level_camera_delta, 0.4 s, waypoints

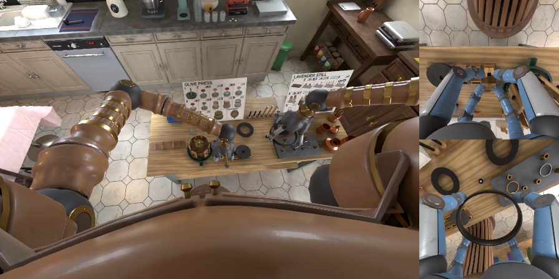R 415 721 371, 0 100 0, 37 0 -93, 140, tips 0 -79 180, 79 0 179, 0 80 179, -80 0 179. L 73 841 289, 0 100 -1, -63 -1 -78, 34, tips 0 27 178, 27 0 179, 0 -27 178, -27 0 179. Base. Camera 1743, 0 91 42, 100 0 0

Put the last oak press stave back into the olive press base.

R500499500500500500485t499518499i466503496m498463495r537503495 L500502499501500499501i500500500m500500500r500500500 B500500500
